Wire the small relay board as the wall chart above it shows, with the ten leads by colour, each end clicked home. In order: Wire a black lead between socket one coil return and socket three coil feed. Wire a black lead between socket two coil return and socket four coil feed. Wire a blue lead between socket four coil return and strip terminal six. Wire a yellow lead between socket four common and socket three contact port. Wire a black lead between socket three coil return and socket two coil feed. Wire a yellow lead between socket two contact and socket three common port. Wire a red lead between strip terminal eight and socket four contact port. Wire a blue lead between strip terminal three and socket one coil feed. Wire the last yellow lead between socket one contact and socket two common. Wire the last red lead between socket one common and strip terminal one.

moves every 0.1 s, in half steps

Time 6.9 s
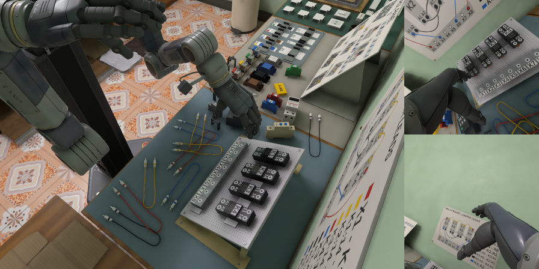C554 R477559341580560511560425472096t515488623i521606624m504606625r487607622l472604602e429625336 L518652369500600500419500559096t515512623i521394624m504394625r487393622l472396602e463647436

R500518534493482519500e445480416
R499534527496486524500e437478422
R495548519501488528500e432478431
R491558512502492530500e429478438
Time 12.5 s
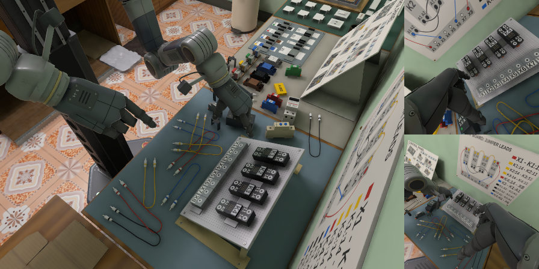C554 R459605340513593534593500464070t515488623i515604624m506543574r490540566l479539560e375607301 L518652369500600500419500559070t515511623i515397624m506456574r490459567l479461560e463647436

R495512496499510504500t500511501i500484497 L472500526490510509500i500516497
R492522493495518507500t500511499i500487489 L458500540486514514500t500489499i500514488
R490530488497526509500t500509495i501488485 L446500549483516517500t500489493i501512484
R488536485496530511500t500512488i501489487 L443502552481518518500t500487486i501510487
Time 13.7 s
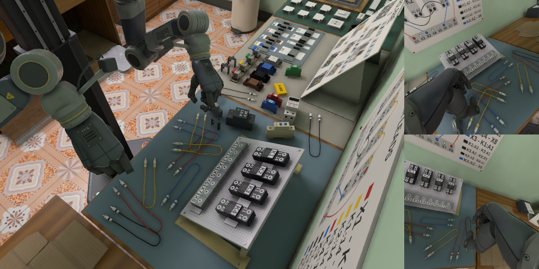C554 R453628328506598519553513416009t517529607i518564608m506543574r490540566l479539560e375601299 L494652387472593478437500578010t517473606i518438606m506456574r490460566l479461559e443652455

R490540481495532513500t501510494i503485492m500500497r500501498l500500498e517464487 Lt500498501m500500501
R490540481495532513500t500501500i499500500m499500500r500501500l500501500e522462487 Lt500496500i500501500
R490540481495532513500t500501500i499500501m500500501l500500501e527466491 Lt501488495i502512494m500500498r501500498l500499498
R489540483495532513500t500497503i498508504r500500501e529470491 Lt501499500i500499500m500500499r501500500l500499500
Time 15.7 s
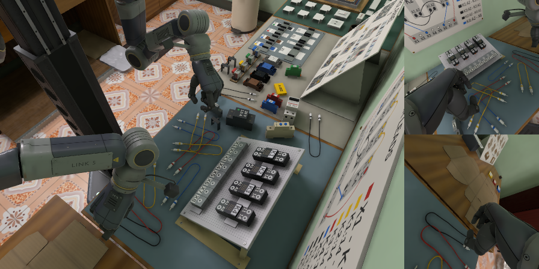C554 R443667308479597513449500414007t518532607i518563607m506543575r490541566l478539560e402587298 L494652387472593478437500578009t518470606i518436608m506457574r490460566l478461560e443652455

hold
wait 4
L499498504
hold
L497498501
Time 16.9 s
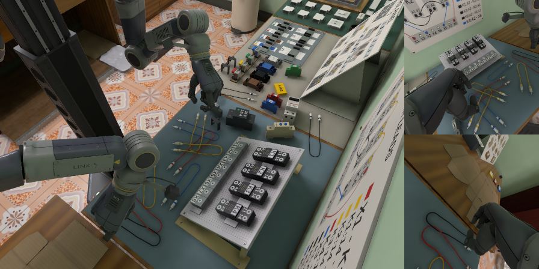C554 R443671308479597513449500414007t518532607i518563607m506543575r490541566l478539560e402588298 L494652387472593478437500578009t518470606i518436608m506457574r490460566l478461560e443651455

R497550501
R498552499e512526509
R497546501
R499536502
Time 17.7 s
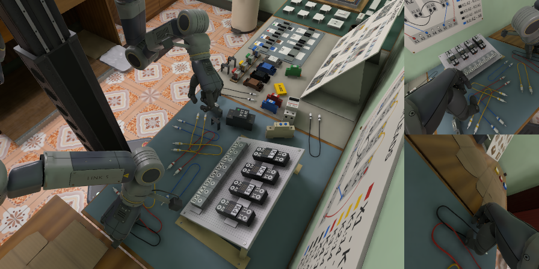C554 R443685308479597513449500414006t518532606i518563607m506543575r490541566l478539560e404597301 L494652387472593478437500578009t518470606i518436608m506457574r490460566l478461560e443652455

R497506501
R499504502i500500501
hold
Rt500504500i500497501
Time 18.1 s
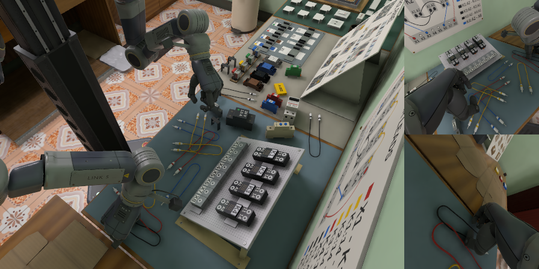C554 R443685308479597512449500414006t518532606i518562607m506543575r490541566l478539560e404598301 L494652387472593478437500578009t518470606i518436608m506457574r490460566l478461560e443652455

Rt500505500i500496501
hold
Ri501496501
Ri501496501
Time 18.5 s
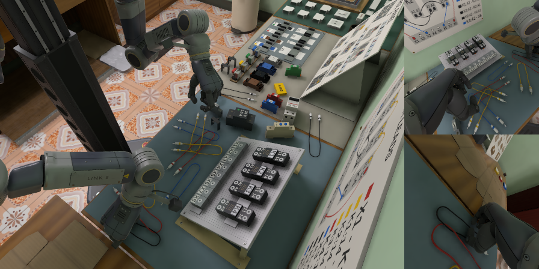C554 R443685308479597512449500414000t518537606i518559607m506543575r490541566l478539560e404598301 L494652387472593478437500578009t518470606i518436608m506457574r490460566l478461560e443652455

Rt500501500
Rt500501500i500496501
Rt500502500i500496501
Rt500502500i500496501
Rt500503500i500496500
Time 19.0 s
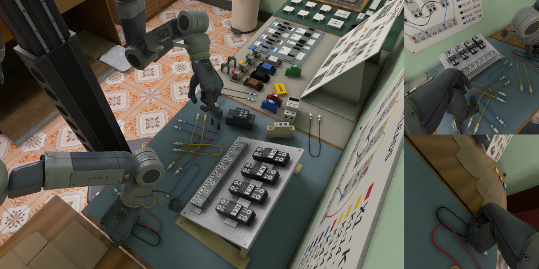C554 R443685307479597512449500414000t518538606i519555607m506543575r490541566l478539560e404598301 L494652387472593478437500578009t518470606i518436608m506457574r490460566l478461560e443652455

Rt500503500i501496500
Rt500504500i501496500
hold
Rt500504500i500496500
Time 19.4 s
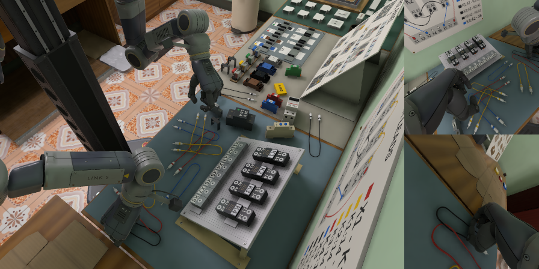C554 R443685308479597512449500414000t518541607i520552607m506543575r490541566l478539560e404598301 L494652387472593478437500578009t518470606i518436608m506457574r490460566l478461560e443652455

Rt500504500
Rt500500499i500498500
Rt500502498i500498499m500500499r500500499l500500499
Rt501504497i501496498m500500497r500500497l501500497
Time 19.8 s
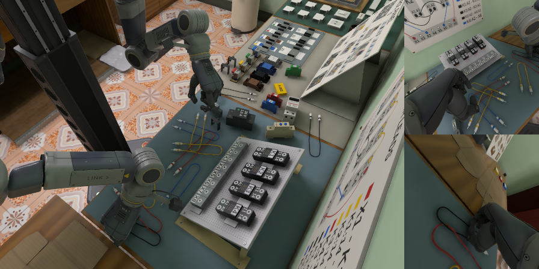C554 R443685308479597512449500414000t517541606i519552607m506543574r490541566l478539559e404597301 L494652387472593478437500578009t518470606i518436608m506457574r490460566l478461560e443652455

hold
Rm500500497r500500497
Rm500500497r500500497l501500497
Rm500500497
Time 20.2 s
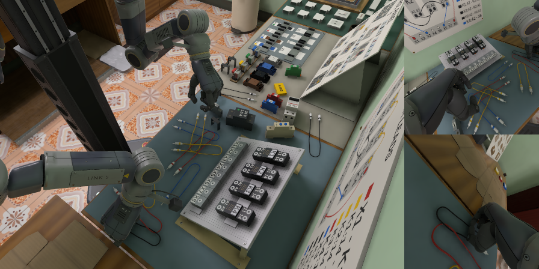C554 R443685308479597512449500414000t518541606i519552607m506544570r490540562l479539556e404598301 L494652387472593478437500578009t518470606i518436608m506457574r490460566l478461560e443652455

Rm500500497r500500497
R499504504m500500497r500500497l500501498
R499496504m500500497
R499486504m500500497r500501498
R499472504m500501498l500501499
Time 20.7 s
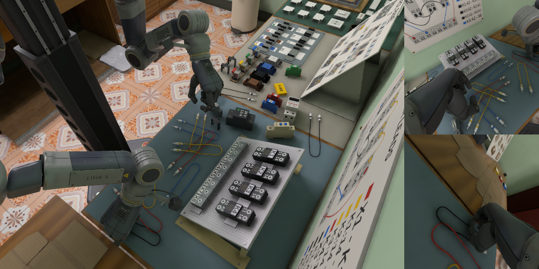C554 R443684308479597512449500414000t518541607i520552608m507544566r490540559l479540553e404597301 L494652387472593478437500578009t518470606i518436608m506457574r490460566l478461560e443652455

R499462502t500504498i500497499e500476494
R504448501501494498500t500503498i500498499m500500501r499501500l500501500e499464491
R513436500501488496500m500500502r499500501l500500501e495460490
R526426499503480492500e493450489
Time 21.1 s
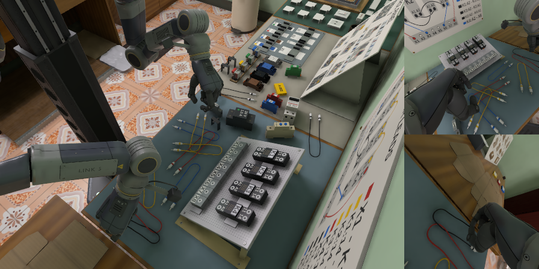C554 R444673308480597512453502412000t517541607i519552608m507544566r490541559l479541553e403590299 L494652387472593478437500578009t518470606i518436608m506457574r490460566l478461560e443652455

R535420498504472489500m500500502r500500502l500499502
R539418499504468489500
R539420499504468489500
R536418500505470487500e482448496
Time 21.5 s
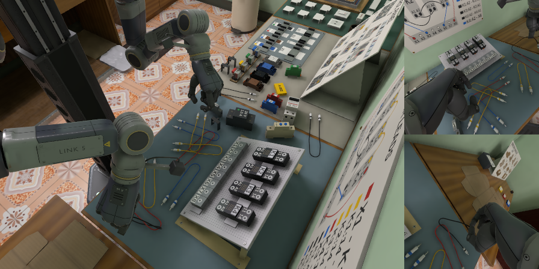C554 R453656307486598511474507404000t517541607i519552608m507544568r490541560l478540555e400579297 L494652387472593478437500578009t518470606i518436608m506457574r490460566l478461560e443652455

R532416499505470487500e476446496
R526414499503468486500e469448497
R523414500503468486500e461456496
R517410500505468487500e458458500
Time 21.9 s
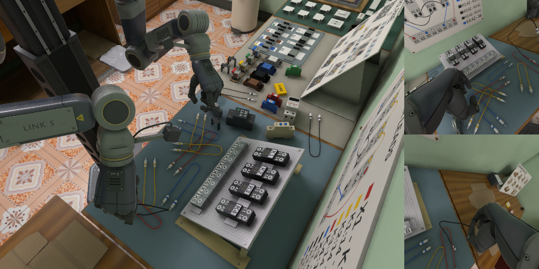C554 R459638307493599512499511401000t517541607i519552608m507544568r490541560l478540555e393568296 L494652387472593478437500578009t518470606i518436608m506457574r490460566l478461560e443652455

R513408500505466487500
R508406501505466487500e447482500
R504406501505466487500e450514497
R502410507505466487500e455522496
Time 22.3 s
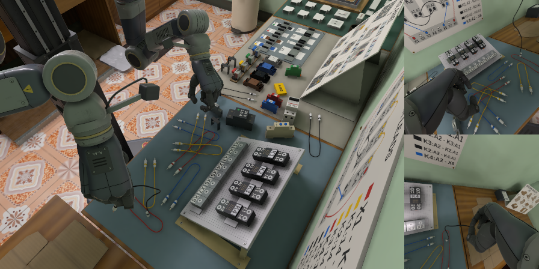C554 R462617307499599514525514404000t517541607i519552608m507544568r490541560l478540555e382564296 L494652387472593478437500578009t518470606i518436608m506457574r490460566l478461560e443652455

R501418515505468487500e465516498
R504428525505468487500t500504498e474504501
R506438536505466487500i501497499r500500499l501500499
R510450548505466487500m500500499
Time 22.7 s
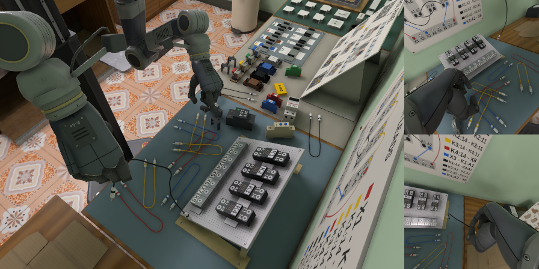C554 R463601312505598518550513414000t517541607i519552608m507544568r490541560l478540555e376565296 L494652387472593478437500578009t518470606i518436608m506457574r490460566l478461560e443652455

R514462560505466487500t500503498i500498499
R518476573505466487500
R519484581505468487500m500500501l500500501e522512497
R523490589505468487500r500500501e529514496
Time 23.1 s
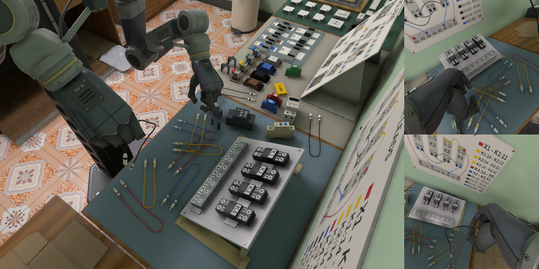C554 R467595326510597523571510430000t517541607i519552608m507544567r490541560l479540554e378568295 L494652387472593478437500578009t518470606i518436608m506457574r490460566l478461560e443652455

R524494592505466487500e533512497
R522496591505468487500
R520496586504470489500
R518498574504474489500
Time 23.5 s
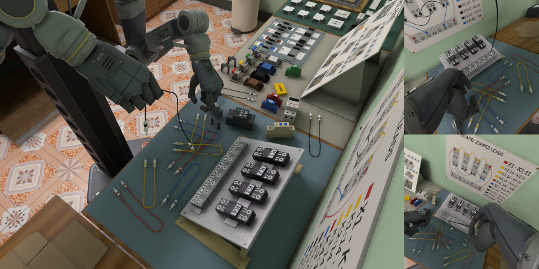C554 R472594346512595528586504449000t517541607i519552608m507544568r490541561l478540555e387570295 L494652387472593478437500578009t518470606i518436608m506457574r490460566l478461560e443652455

R515498563505478491500
R510498548505482493500
R508496537502486494500
R504498525501492496500
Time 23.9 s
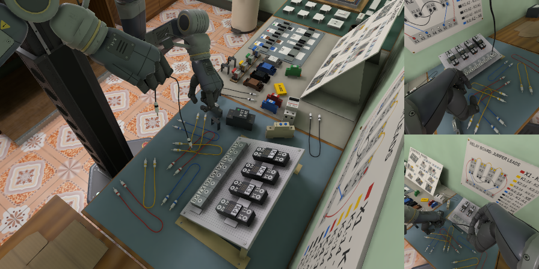C554 R475594357513594533592500462000t517541607i519552608m507544568r490541561l478540555e393573296 L494652387472593478437500578009t518470606i518436608m506457574r490460566l478461560e443652455

R503498516501496498500e504496499
hold
hold
hold
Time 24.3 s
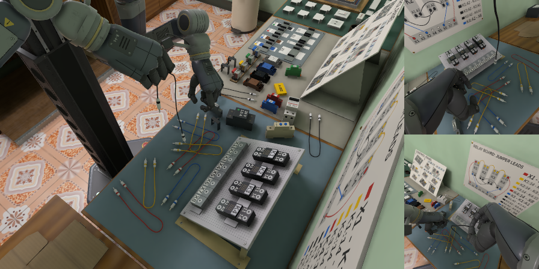C554 R475594359513593533593500464000t517541607i519552608m507544568r490541561l478540555e394572296 L494652387472593478437500578009t518470606i518436608m506457574r490460566l478461560e443652455

hold
hold
R497500501
hold
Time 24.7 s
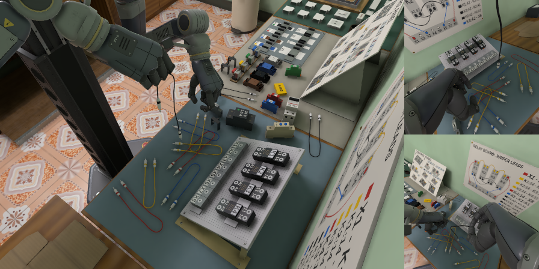C554 R475594359513593533593500464000t517541607i519552608m507544568r490541561l478540555e394572296 L494652387472593478437500578009t518470606i518436608m506457574r490460566l478461560e443652455

hold
hold
hold
hold
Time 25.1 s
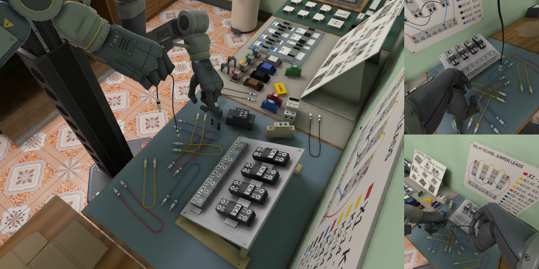C554 R475594358513593533593500464000t517541607i519552608m507544568r490541561l478540555e394572296 L494652387472593478437500578009t518470606i518436608m506457574r490460566l478461560e443652455

hold
hold
hold
hold
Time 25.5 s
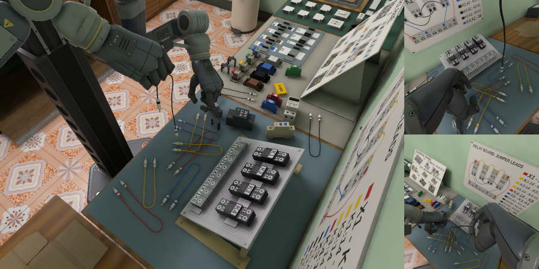C554 R475594358513593533593500464000t517541607i519552608m507544568r490541561l478540555e394572296 L494652387472593478437500578009t518470606i518436608m506457574r490460566l478461560e443652455

hold
hold
hold
hold
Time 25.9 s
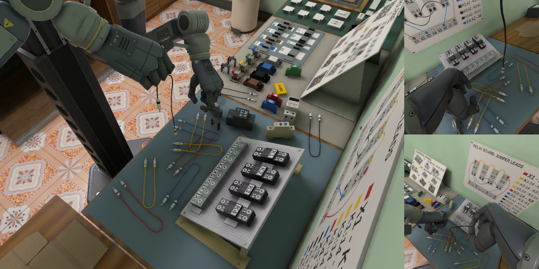C554 R475594358513593533593500464000t517541607i519552608m507544568r490541561l478540555e394572296 L494652387472593478437500578009t518470606i518436608m506457574r490460566l478461560e443652455

hold
hold
hold
hold
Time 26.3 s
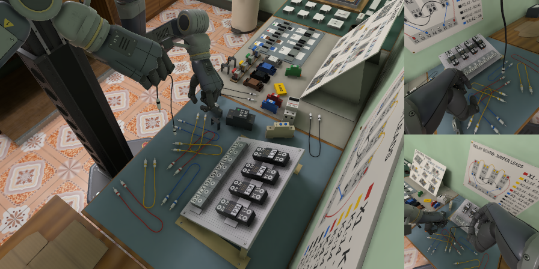C554 R475594358513593533593500464000t517541607i519552608m507544568r490541561l478540555e394572296 L494652387472593478437500578009t518470606i518436608m506457574r490460566l478461560e443652455

hold
L485496482496500501500
L472494460494500500500
L459492443492500499500
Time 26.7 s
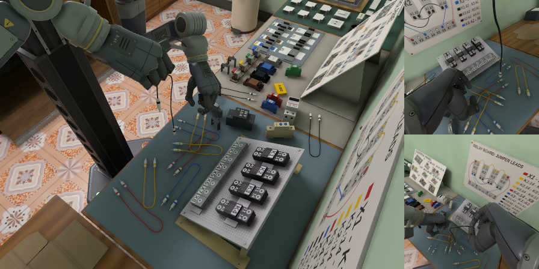C554 R475594359513593533593500464000t517541607i519552608m507544568r490541561l478540555e394572296 L491652383472593476437501578009t518470606i518436608m506457574r490460566l478461560e443652456

L452492434491500501500
L456492439491500501500
L464492453494500500500
L471494468
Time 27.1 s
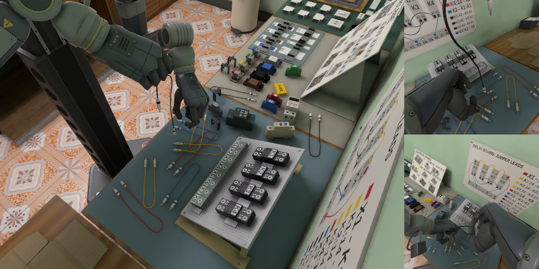C554 R475594358513593533593500464000t517541607i519552608m507544568r490541561l478540555e394572296 L482650370472591471437505578009t518470606i518436608m506457574r490460566l478461560e444652456

L476496479
L476498483
L479498486498500499500
L486498493
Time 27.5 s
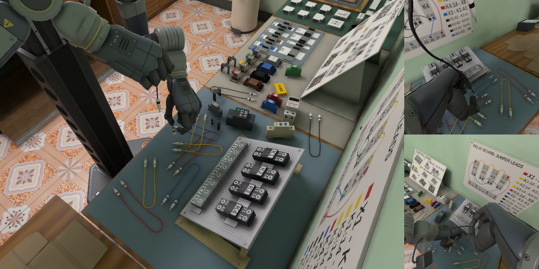C554 R475594358513593533593500464000t517541607i519552608m507544568r490541561l478540555e394572296 L477649365472591470438506578009t518470606i518436608m506457574r490460566l478461560e445652455

hold
hold
hold
L499500504
L497502503t500496500i500504500
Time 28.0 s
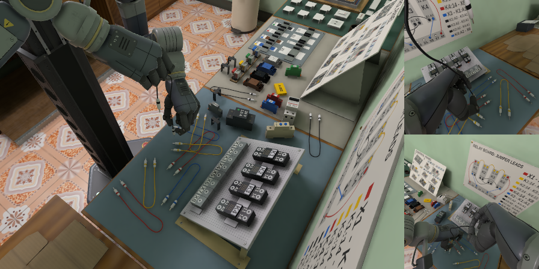C554 R475594358513593533593500464000t517541607i519552608m507544568r490541561l478540555e394572296 L477650365472591470438506578009t518470606i518436608m506457574r490460566l478461560e445652455

L497502503t500495500i500505500
hold
Li501505500
Li501505500
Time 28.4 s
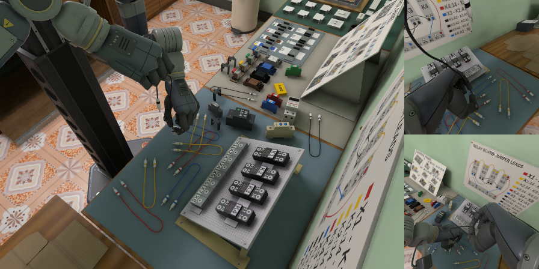C554 R475594358513593533593500464000t517541607i519552608m507544568r490541561l478540555e394572296 L476650365472591470437506578002t518466606i518440608m506457574r490460566l478461560e444652456

Lt500499500i501505500
Lt500498500i500505500
Lt500497500i500505500
Lt500497500
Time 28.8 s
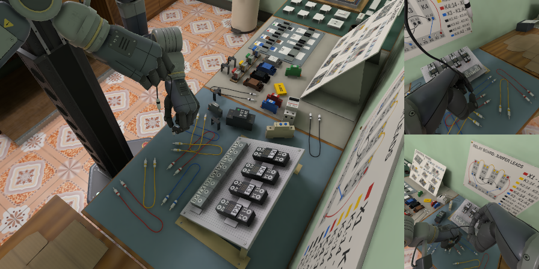C554 R475594358513593533593500464000t517541607i519552608m507544568r490541561l478540555e394572296 L476650365472591470437506578000t518464606i519446608m506457574r490460566l478461560e444652456

Lt500497500i501505499
Lt500496500i501505499
Lt500496500
Lt500500499i500501499
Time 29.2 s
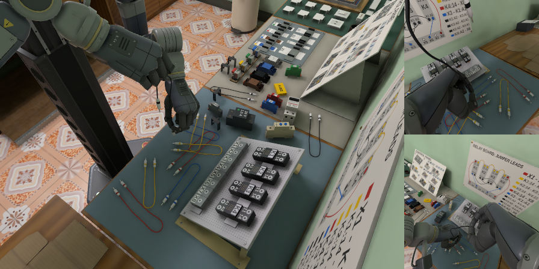C554 R475594358513593533593500464000t517541607i519552608m507544568r490541561l478540555e394572296 L476650365472591470437506578000t518462607i519449609m506457574r490460566l478461560e444652456

Lt500495497i501505496m500500499r500500499l501500499
Lt501492495i502508494m500500497r500500497l501500497
Lt501489494i502510493
Lm500500497r500500497
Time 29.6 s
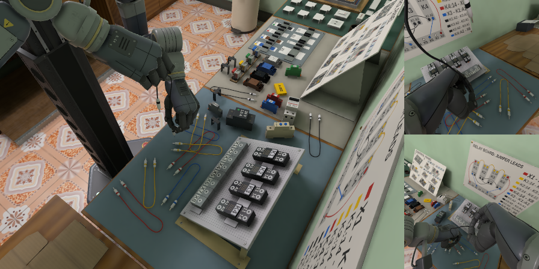C554 R475594358513593533593500464000t517541607i519552608m507544568r490541561l478540555e394572296 L476650365472591470437506578000t518462606i519449608m506456572r490460564l479461557e444652456

Lm500500497r500500497l501500498
Lm500500497l501500498
Lm500500497r500500497l500500498
Lm500500497r500500497l500500498
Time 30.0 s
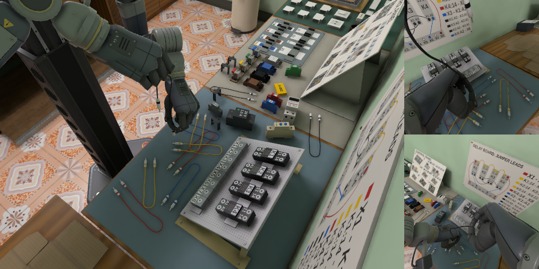C554 R475594358513593533593500464000t517541607i519552608m507544568r490541561l478540555e394572296 L476650365472591470437506578000t518461606i519450608m506456568r490460560l479460555e444652456

Lm500500497l500500498
Lm500500497r500499497l500499498
Lm500500497l500499498
hold
Lm500499498r499499499l500499499
Ll500499499
Lr499499499
Lr500498499
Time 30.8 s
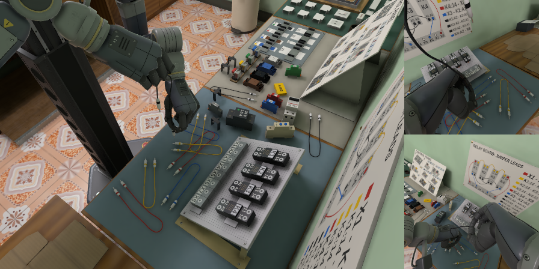C554 R475594358513593533593500464000t517541607i519552608m507544568r490541561l478540555e394572296 L476650365472591470437506578000t518461606i519450608m507455563r490458556l478458551e444652456

hold
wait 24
R493510495 L505478510
R487522489 L512454519502500501500
R483534483500502500500 L518430526
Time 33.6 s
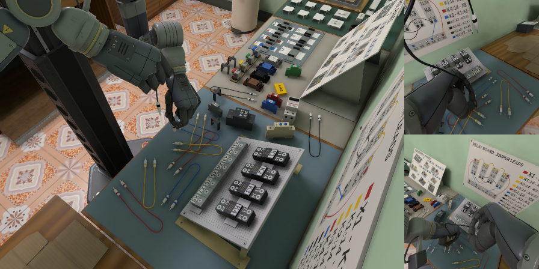C554 R474596357513593533593500464000t517541607i519552608m507544568r490541561l478540555e391575295 L478645367472591470437506578000t518461606i519450608m507455563r490457556l478458551e447652453

R480544478500504500500 L521416529504500499500
R478550477500504500500 L523408532
R477552481498504499500e453538500 L521408529504500499500
R484544490498504499500e466526500 L514426520
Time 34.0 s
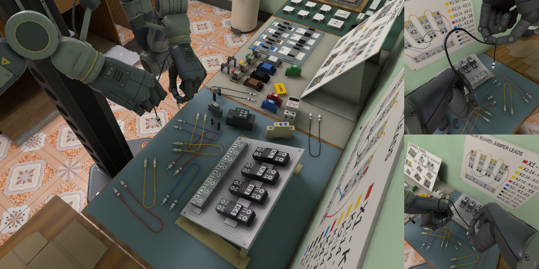C554 R470607352514593533592500461000t517541607i519552608m507544568r490541561l478540555e382583295 L483626373472592472437504578000t518461606i519450608m507455563r490457556l478458551e461648439

R494532498 L507446511
R499526504500502500500 L502454505e565472479
R499524504500502500500 L502456505502502501500e594464511
R498528506500502500500 L504452506e618448528
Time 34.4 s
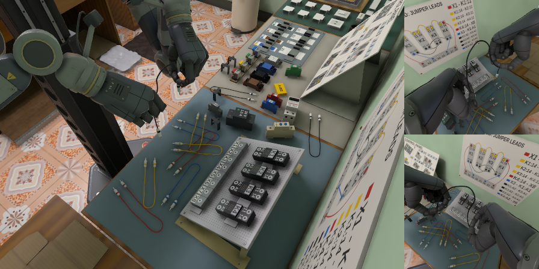C554 R469613351515593533591500459000t517541607i519552608m507544568r490541561l478540555e380587295 L484615374472592473437504578000t518461606i519450608m507455563r490457556l478458551e476642434

R502534511500504500500 L499432502502500501500e640414525
R507540517 L497414497504500501500e639384514
R508540518500502500500 L494412494504500501500e613376500
R508534518498502499500 L491418490502500501500e578388490
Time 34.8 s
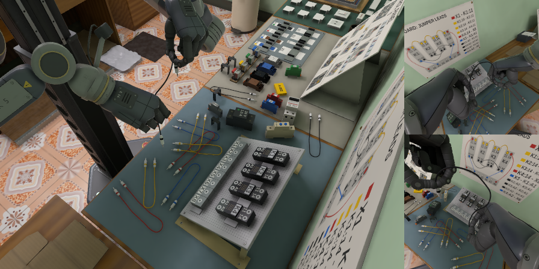C554 R471622354516593532591500457000t517541607i519552608m507544568r490541561l478540555e382592296 L484599373472593476437501578000t518461606i519450608m507455563r490457556l478458551e504619437

R505528515 L489432490502500501500e550410486
R504522512500502500500 L490446492e531430490
R503516510 L493462495e518452496
R502510507500502500500 L496476499e512470502
